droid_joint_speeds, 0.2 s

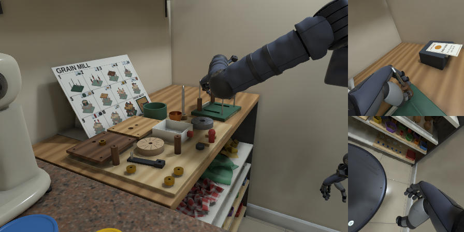R joints -24 12 -8 49 26 -10 -12, 96 -290 488, -37 0 -93, 93 0 -37, 60, tips 15 9 125, 21 84 126, 4 85 125, -12 85 122, -28 87 109. L joints 54 23 -63 83 38 -55 52, 640 14 971, 2 -31 -95, -98 16 -7, 12, tips 15 -33 123, 24 -58 125, 5 -62 124, -10 -43 56, -22 -41 51. Torso joints 801. Camera -156 956 1308, 71 -61 -35, -65 -76 -1

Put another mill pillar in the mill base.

[0.00, 0.00, 0.00, 0.00, 0.00, 0.00, 0.00, 0.37, 0.000, 0.000, 0.000, 0.000, 0.000, 0.000, 0.000, 0.000, 0.000, 0.000, 0.000, 0.000, 0.000, 0.000, 0.000, -0.04, -0.02, -0.01, -0.05, -0.03, 0.06, -0.01, 1.00, 0.000, 0.000, 0.000, 0.000, 0.000, 0.000, 0.000, 0.000, 0.000, 0.000, 0.000, 0.000, 0.000, 0.000, 0.000, 0.000]
